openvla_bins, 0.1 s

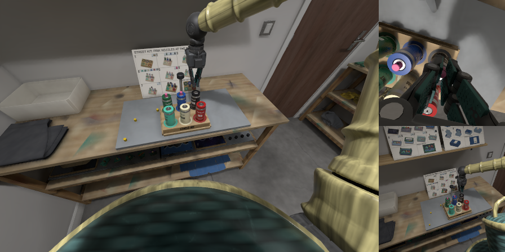R 29 -232 661, 0 64 77, 98 -17 14, 8. Camera 1379, 0 -65 -76

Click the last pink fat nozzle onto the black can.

129 134 126 128 128 128 0
